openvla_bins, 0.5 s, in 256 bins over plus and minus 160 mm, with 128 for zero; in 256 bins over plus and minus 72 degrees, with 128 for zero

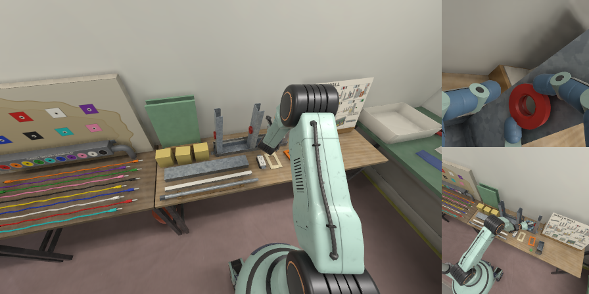R 344 -125 898, 51 -46 73, 86 21 -47, 40, tips 0 -24 145, 27 12 146, -27 12 146. Base. Head -12 50. Camera 759, 0 -64 -77

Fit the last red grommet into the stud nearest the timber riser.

130 128 128 128 128 128 46 128 128 128 128 128 128 128 128 128 128 128 128 128 128
